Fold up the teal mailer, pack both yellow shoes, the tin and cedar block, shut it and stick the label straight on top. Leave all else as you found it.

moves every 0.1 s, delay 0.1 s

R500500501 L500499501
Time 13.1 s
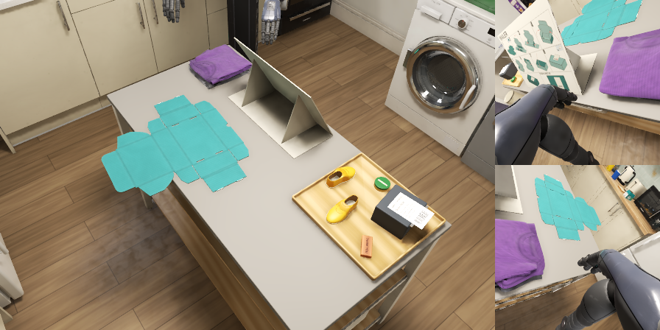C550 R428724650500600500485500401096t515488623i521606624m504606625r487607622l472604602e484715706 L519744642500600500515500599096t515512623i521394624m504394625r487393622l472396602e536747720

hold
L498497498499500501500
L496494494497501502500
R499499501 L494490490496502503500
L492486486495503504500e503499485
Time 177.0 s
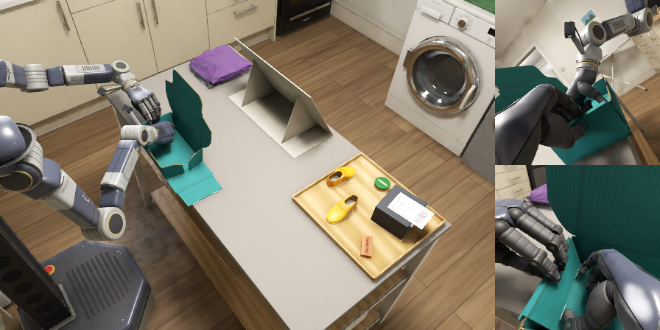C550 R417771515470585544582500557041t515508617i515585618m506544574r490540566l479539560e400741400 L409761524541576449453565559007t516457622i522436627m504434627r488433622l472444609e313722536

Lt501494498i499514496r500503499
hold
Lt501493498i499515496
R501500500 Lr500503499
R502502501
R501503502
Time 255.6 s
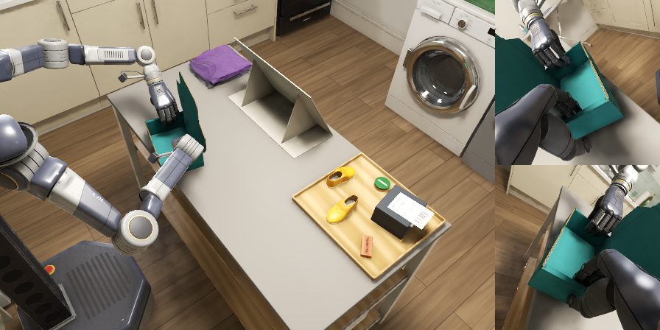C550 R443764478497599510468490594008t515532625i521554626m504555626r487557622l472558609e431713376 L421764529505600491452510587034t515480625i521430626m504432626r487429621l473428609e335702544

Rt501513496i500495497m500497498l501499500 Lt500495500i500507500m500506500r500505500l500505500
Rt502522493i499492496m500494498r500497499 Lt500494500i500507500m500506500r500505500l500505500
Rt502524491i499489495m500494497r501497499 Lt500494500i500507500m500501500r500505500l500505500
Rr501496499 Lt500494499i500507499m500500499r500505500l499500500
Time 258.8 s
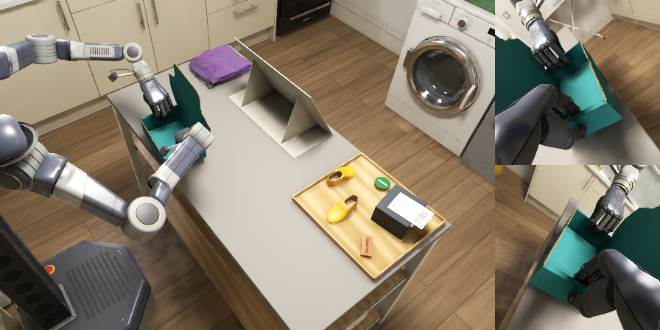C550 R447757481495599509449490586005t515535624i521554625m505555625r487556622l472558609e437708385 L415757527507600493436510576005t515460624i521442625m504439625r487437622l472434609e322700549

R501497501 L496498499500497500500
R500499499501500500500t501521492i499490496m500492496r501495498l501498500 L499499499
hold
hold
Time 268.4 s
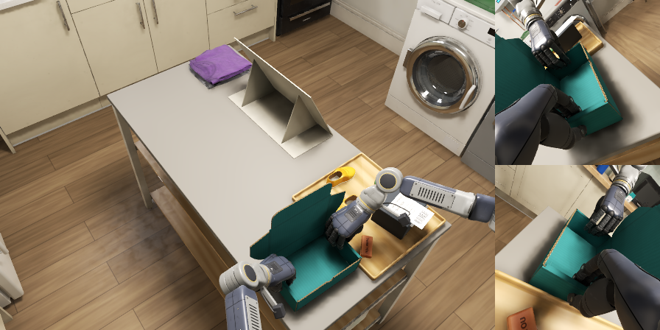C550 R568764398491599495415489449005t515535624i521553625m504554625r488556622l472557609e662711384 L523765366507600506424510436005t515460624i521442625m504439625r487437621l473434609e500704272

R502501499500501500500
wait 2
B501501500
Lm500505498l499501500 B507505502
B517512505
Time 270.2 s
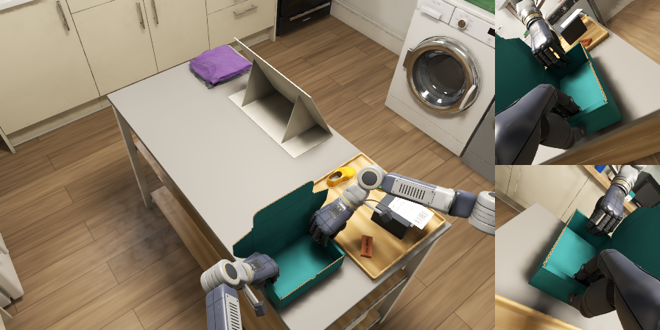C550 R556764400491599495415490448005t515534624i521553625m504554625r488555622l473557609e651711388 L512765368507600507425510435005t515461624i521442625m504439624r487437621l472434609e490704274

hold
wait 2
Rt501516495i499495498m500494497r500496498l500499500 L501499499500500500500t502487495i499508497m501504498r500502500
Rt500506498i500498499m500498499r500499499 Lt501495498i500503499m500501499r500501500l500501500
Rt500499500i500501500m500501500r500501500l500501500 Lt500501500i500499500m500499500r500499500l500499500
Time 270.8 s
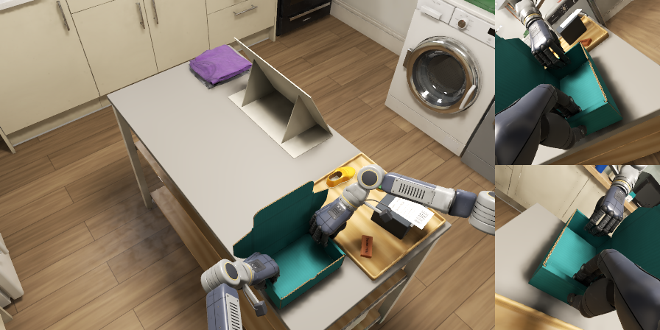C550 R556764400491599494416490447005t515534624i521554625m504554625r487556621l472557609e651711388 L512765368507600506425510435006t515461624i521442625m504439624r487437622l472435609e490704274

Rt500498500i500502500m500502500r500502500l500502500 Lt500502500i500498500m499498500r500498500l500497500
Rt500497500i500503500m500503500r500503500 Lt500503500i500497500m500496500r500496500l500496500
Rt500496500i500504500m500504500r500504500l500505500 Lt500504500i500496500m500496500r500495500l500495500
Rt500491500i500513500m500511500r500511500l500508500 Lt500511500i500492500m500493500r500493500l500494500
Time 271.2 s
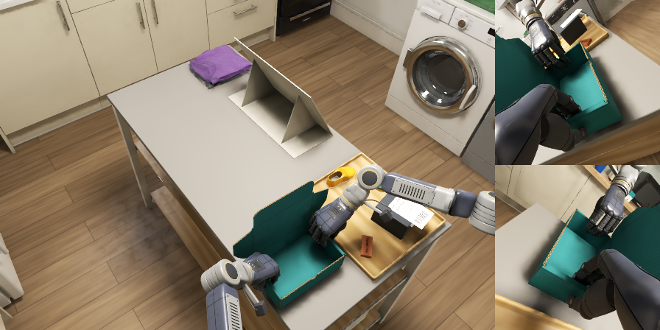C550 R556764400491599494415490448012t515530624i521557625m504558625r487559621l473560609e651711388 L512765368507600506425510435013t515464624i521438625m504435624r487433622l473431609e490704274

Rt500494500r500509500l500509500 Li500494500m500496501r500497500l500498500
Rt500497500m500508500r500507500l500508500 Lm500498501r501500500
Ri500503500 Ll500502500
hold
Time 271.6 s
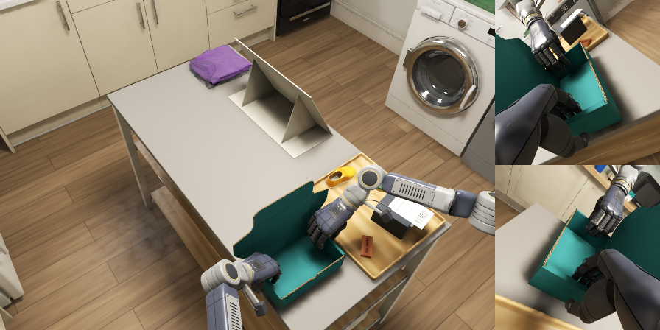C550 R556764400491599494415490448029t515525624i521568625m504568625r487568622l473570609e651711388 L512765368508600506425510435027t515474624i521432625m504431625r488431622l473428609e490704274

hold
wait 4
R501498500 L500497500
R500487500 L500487500
R500476501 L500476501
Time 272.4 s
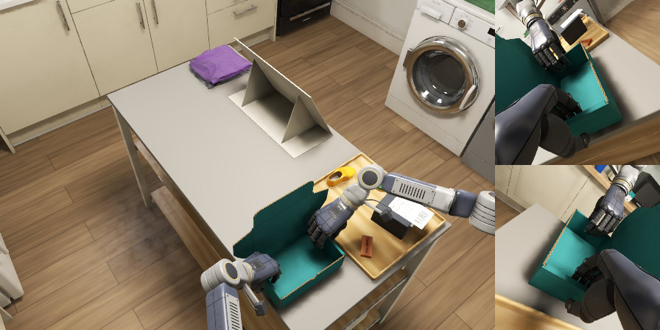C550 R556762401491599494415490448029t515525624i521568625m504568625r487568622l473571609e651710388 L512762368508600506425510435028t515474624i521432625m504431625r488431622l473429609e490703274

R500471501500501500500 L499470501
R500472501 L499471501e494485501
R500483500 L500482500
hold
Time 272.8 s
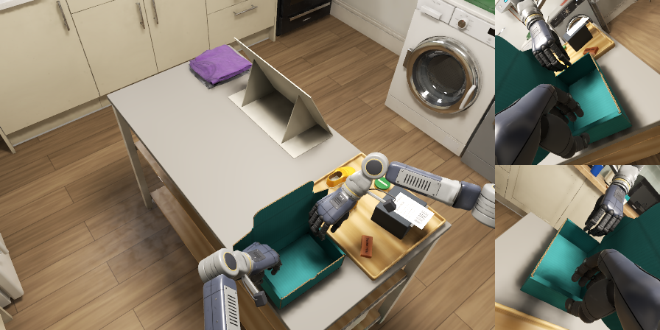C550 R556752401491599495415490448029t515525624i521568625m504568625r487568622l473571609e652706391 L511752368507600506425510434028t515474624i521432625m504431625r488431622l473429609e488698274

R500499499
hold
R501499498t500502500r500498500l500498500 L500499498500498499500t500504500i500496500m500497500r500497500l500496500
R500499494502502497500t501506499i500498500m500499500 L495496493497490493500
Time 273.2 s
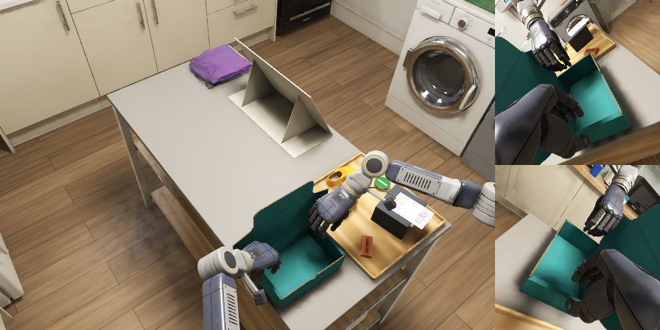C550 R556752401491599494415490448028t515525624i521568625m504568625r487568622l473571609e652706391 L511752368508599506426510434029t515475624i521432625m504431625r488430622l473429609e488698273

R499499490503504494500t500502500m500498500e501491504 L490493488493482487500m500497500
R498498487504505493500t501504499m500499500 L487492485490478484500
R498498487504505493500t500499500m500499500 L486492484490477483500e499501481
R499498487503505493500t500499500 L486492484491477483500e499501479
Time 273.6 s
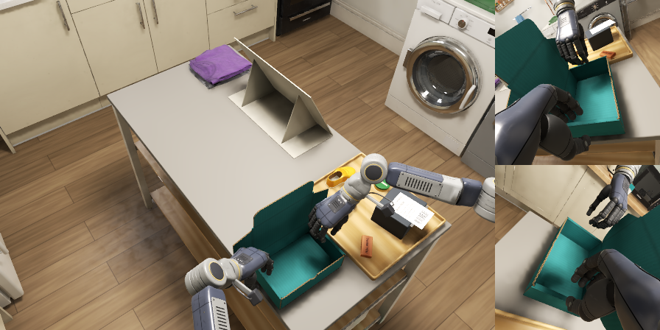C550 R556751397501600500411501454022t515529624i521567625m504567625r487567622l473569609e652702393 L507748363529596500453514413035t515478624i521428625m504428625r488428622l473425609e487699265

R499498488503505493500 L487493484491478484500e500501479
R499498488504505493500 L488493484490478484500
R499498488504505492500 L487493484490478484500
R499498488503505492500 L487493484490478483500
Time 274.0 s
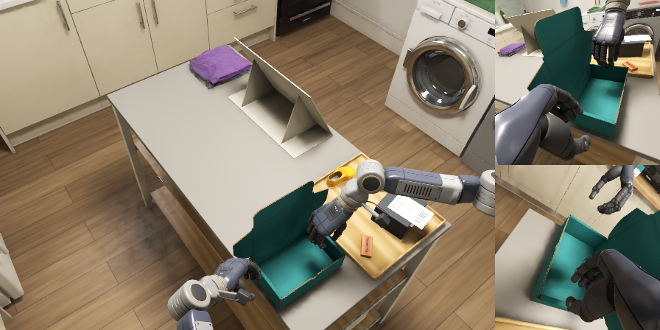C550 R555751392512599505409513461024t515528624i521566625m504567625r487567622l473569609e649698395 L502745356552585501488509401035t515478624i521428625m504428625r488428622l473425609e488700255

R499500488503505493500 L487493485491478483500e503500478
R498508491502503496500 L489495495497478483500e507508481
R497516495 L490497505504478483500e513520485
R498521497 L491499510507478482500e517526488
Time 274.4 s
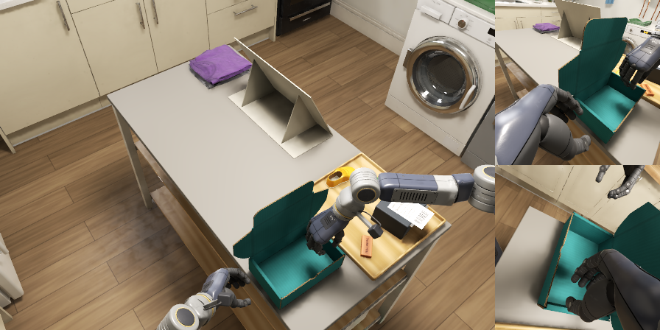C550 R555753388519598507408521466024t515528624i521566625m504567625r487567622l473569609e645696396 L498743354569571514518502402035t515478624i521428625m504428625r488428622l473425609e490702248

R498521497 L491500511508478482500e518527489
R497521497 L492500511508478482500e520527490
R497521497 L493500511508478483500e522527492
R497520497 L493499510508479484500e522525494
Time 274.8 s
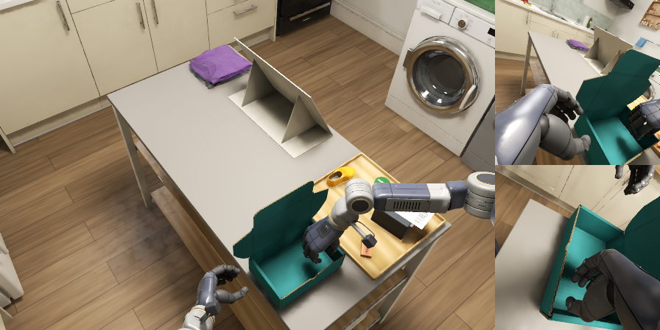C550 R553764387519598507408521466024t515528624i521566625m504567625r487567622l473569609e643701394 L493742360574545550554504416035t515478624i521428625m504428625r488428622l473425609e500716242

R498520497 L495499509507481485500
R500517498 L497499505504489491500
R501514499 L500500502501496497500
R501512500e497502499
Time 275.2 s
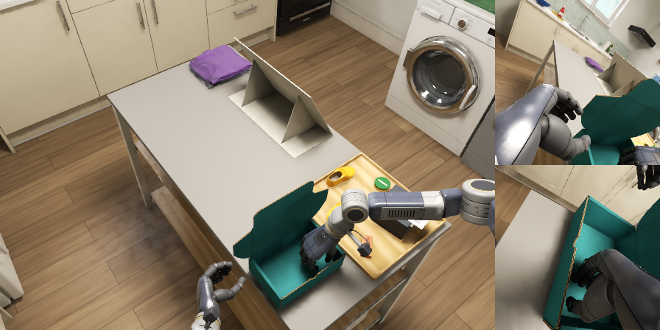C550 R552771387519598507408521466024t515528624i521566625m504567625r487567622l473569609e642705392 L491741364569530565569500427035t515478624i521428625m504428625r488428622l473425609e506722240

R501511500e497502499
R503510500 L501499499
R504509501
Ri500506502
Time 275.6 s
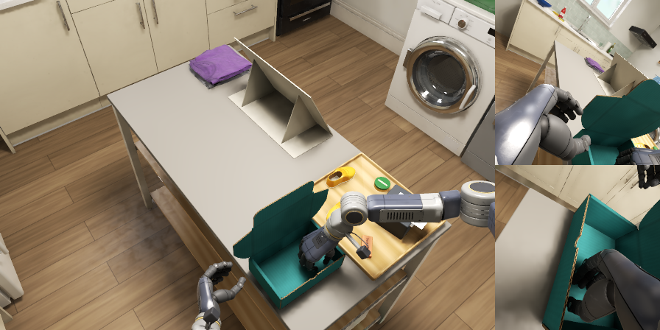C550 R551772386518598506408519466020t515528624i521562624m504564624r487567622l473569609e641705392 L491741363569531565569500427035t515478624i521428625m504428625r488428622l473425609e506722240

R505508501501500498500m500504502
Ri500508503
Ri500509503m500505502
Ri500510503m500506502
Ri500511503m499506502
Rm499506503 L501500501
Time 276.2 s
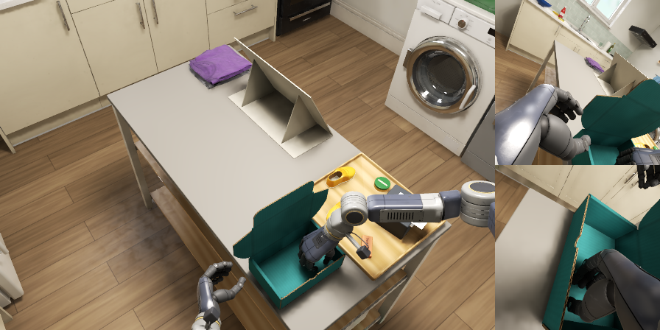C550 R551772386518598507408519466021t515528624i521562624m504565624r487567622l473569609e642705392 L491741363569531565569500427035t515478624i521428625m504428625r488428622l473425609e506722240

Ri500512503 L501500502
Ri500512503
Ri500513503m500506503
Ri500514503
hold
Ri500515503m500506503 L500501506500499500500
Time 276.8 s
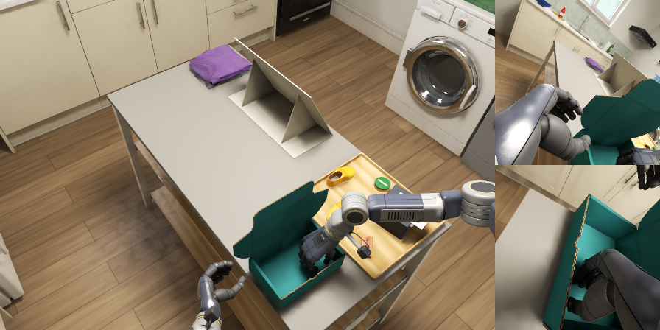C550 R551772386518598507408519466022t515528624i521563625m504566625r487567622l473569609e642705392 L491741364569531565569500427035t515478624i521428625m504428625r488428622l473425609e506722241

L498503515500497500500
R503510501i500516502 L497504521500496500500
Ri500516502 L497505523500495500500
Ri500517502 L504504522500495500500
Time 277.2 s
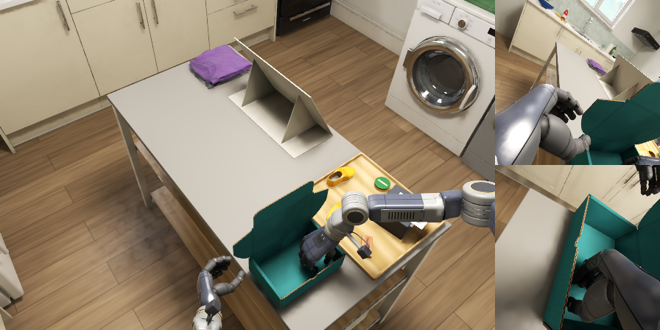C550 R552772386518598507408519466022t515528624i521563625m504566625r487567622l473569609e642705392 L490742370566531568572500430035t515478624i521428625m504428625r488428622l473425609e505723247

Rm499506502 L516503519500496500500e496498508
Ri500518502 L522501510500497500500e497497499
Rm499507502 L519500497e501498490
Ri500519503 L515501487500499500500e505500484
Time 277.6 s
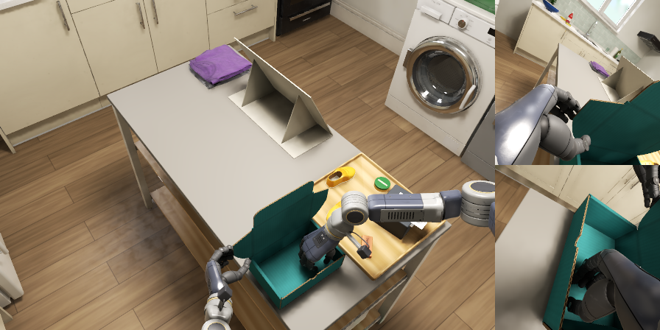C550 R552772386518598507408519466023t515528624i521564625m504566625r487567622l473569609e642705392 L496743377563531572575500434035t515478624i521428625m504428625r488428622l473425609e504722247

L513502484e507501482
Rm500506503 L514502484500503500500e509503485
Ri500519503 L516501485500508500500i499500500m500502499e509504489
L520499490499515500500i499501500m500504499e503502499
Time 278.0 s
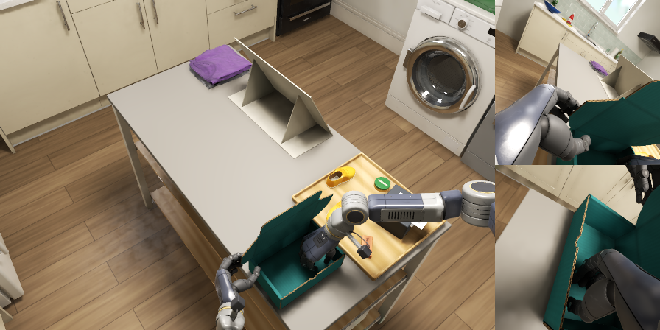C550 R552772386518598506408519466023t515528624i521565625m504567625r487567622l473569609e642705392 L502744370564531570574500433037t515478624i521427626m504425626r488428622l473425609e508723241

Ri500520502 L522496497499523500500e492498514
L521494508500527500500i500504500m501504499e482493530
L520493521500526500500
Ri501521502 L516493523500520500500i501505499m500499500
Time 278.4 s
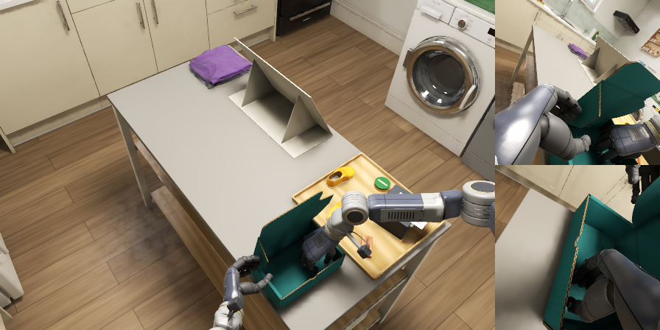C550 R552772386518598507408519466023t515528624i521564625m504567625r487567622l473569609e642705392 L511742369583531546548500412035t515478624i520427626m504429625r488428622l473425609e501721252

L508496513
Ri501522502
Ri500522502 Li500498501m500498501
Rm499505502
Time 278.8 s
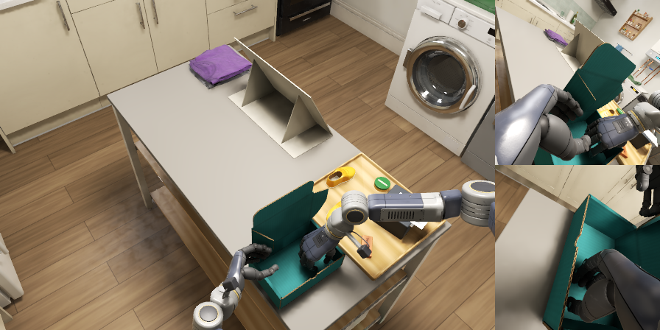C550 R552772387518598507408519466024t515528624i521565625m504567625r487567622l473569609e642705392 L514741373588531535537500407034t515478624i521430625m504429625r488428622l473425609e500720257

Ri500522502 L500500501500501500500i500498500m500498501
L496500495t500496500i500505499m500504500r500505500l500504500
L489500484m500505500
Ri501523502m499504502 L482500476i500504500l500504500e502499482
